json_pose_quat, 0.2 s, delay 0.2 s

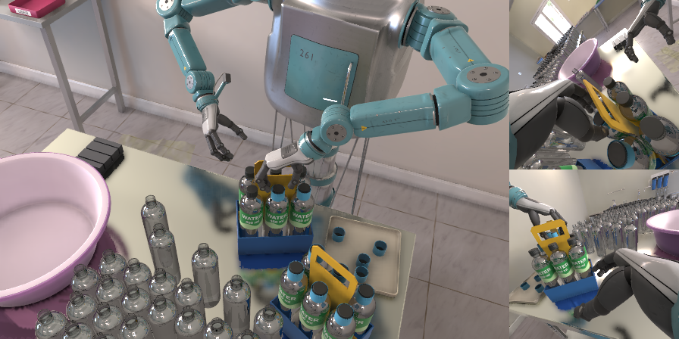R 346 -131 166, -9 81 -57, 99 11 0, 77, tips 15 1 124, 22 93 125, 4 92 125. L 469 75 235, 0 -1 -100, -55 84 -1, 40, tips 15 -19 125, 21 -74 125, 4 -75 125. Base. Camera 1123 385 1003, -61 -36 -71, -52 85 2
{"right": {"position": [0.346, -0.131, 0.166], "rotation": [0.346, -0.592, -0.661, -0.306], "gripper": 0.077, "thumb": [0.015, 0.001, 0.124], "index": [0.022, 0.093, 0.125], "middle": [0.004, 0.092, 0.125]}, "left": {"position": [0.469, 0.075, 0.235], "rotation": [0.000, -0.286, 0.958, -0.003], "gripper": 0.040, "thumb": [0.015, -0.019, 0.125], "index": [0.021, -0.074, 0.125], "middle": [0.004, -0.075, 0.125]}, "base": [0.000, 0.000, 0.000]}

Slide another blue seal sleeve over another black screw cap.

{"right": {"position": [0.345, -0.131, 0.166], "thumb": [0.015, 0.000, 0.124], "middle": [0.004, 0.093, 0.125]}, "left": {"position": [0.468, 0.133, 0.249], "rotation": [0.000, -0.374, 0.927, -0.002], "gripper": 0.041}}
